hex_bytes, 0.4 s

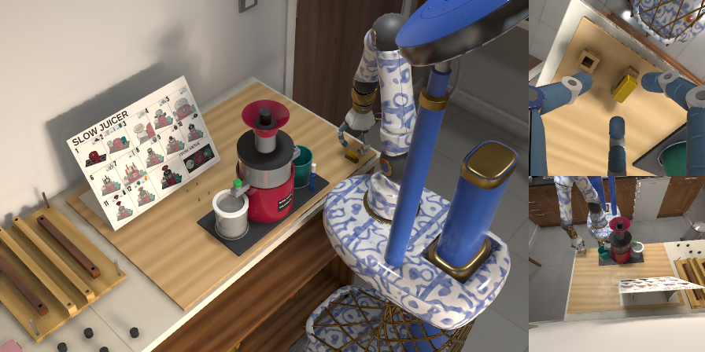R 301 1359 1468, 1 100 0, -64 0 -76, 55, tips 0 -36 146, 31 18 146, -31 18 147. Base. Camera 1433, 0 72 70, 100 0 0

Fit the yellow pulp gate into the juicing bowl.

7D98018DE7ED7EB7FE9C9800800800800800800800800800800800800
